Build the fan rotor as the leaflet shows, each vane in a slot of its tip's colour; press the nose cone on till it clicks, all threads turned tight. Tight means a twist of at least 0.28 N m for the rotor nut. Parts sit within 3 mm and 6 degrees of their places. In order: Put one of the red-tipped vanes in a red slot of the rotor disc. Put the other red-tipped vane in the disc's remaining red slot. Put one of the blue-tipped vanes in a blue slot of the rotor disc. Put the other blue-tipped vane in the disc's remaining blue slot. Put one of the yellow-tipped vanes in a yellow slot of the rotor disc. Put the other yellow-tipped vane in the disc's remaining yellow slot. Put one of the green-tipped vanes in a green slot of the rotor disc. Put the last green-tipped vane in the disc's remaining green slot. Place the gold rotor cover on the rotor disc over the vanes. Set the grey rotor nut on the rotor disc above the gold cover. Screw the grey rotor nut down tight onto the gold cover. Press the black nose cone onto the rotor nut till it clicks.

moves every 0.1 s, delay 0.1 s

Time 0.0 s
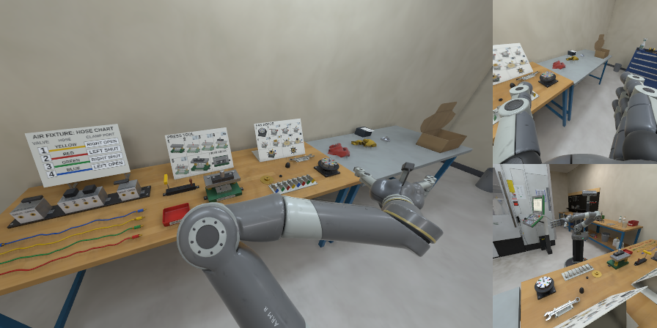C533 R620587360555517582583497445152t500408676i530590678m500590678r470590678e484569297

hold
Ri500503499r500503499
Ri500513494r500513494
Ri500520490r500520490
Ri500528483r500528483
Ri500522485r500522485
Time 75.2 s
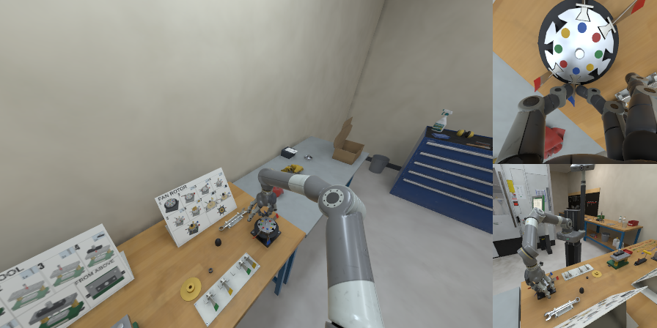C533 R527698418501600501400501492003t500485675i530598675m500512678r470595676e570594335

R500497500t500499500i500515491m500501500r500514493
R500491500i500516490m500501500r500521488
R499481497i500517488m500501500r500519488
R497471491500499500500i500511491m500501500r500514490
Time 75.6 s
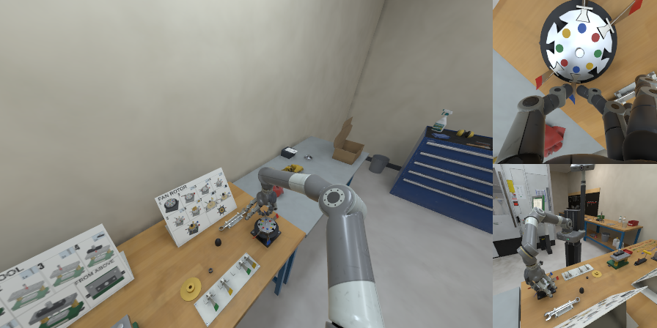C533 R527695418501600501400501492005t500484675i530613666m500513678r470613666e570593335

R492470481499495500500t500499500i500508493r500508493
R487479468499489500500i500504496m500501500e510476485
R484491459499485500500r500502498e513478484
R483500456499484500500r500505496e511482485
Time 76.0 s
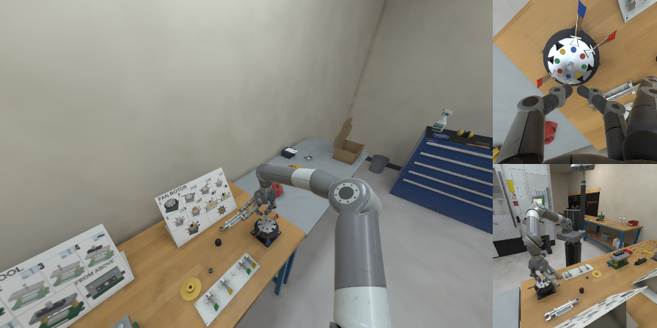C533 R523685407500600501402501480007t500484675i530620662m500514678r470621660e572583330

R482505455499484500500e509485487
R481506455499483501500r500503497e508488489
R482506456499483501500e507490490
R483507456499484500500e505492492
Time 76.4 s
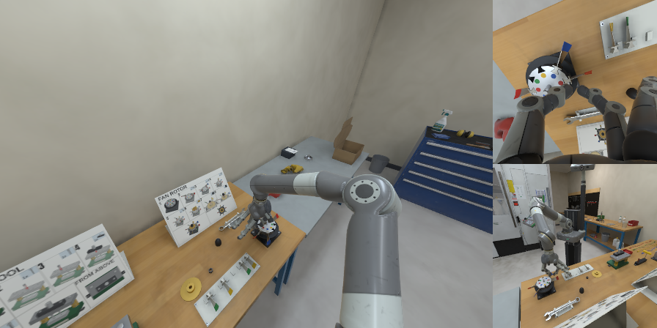C533 R515686387500600501410500456008t500483675i530620661m500514678r470625657e576575323

R482509456499484500500e503493494
R482511456499483500500e502496496
R484516460499484500500e501501500
R487524467499487500500e499507506
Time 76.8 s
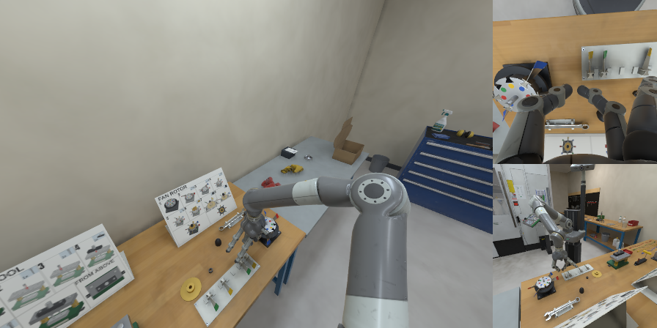C533 R507691368500600501425501434008t500483675i530620661m500514678r470625657e578571320

R490527477499491501500
R495526488499495501500
R499520495
R500511499
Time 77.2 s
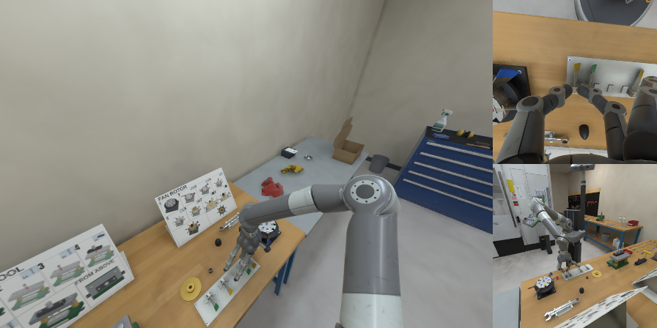C533 R504702359500600500433500426008t500483675i530620661m500515678r470625657e577575324

R500504500500500500500
R500501500
hold
hold
hold
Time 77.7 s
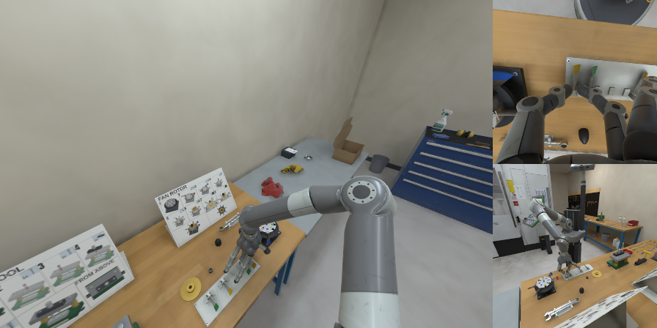C533 R504704359500600500433500426008t500483675i530620661m500515678r470625657e576577325

R500504500
R500509501500499500500
R500513501e500510506
R500513500e500510506
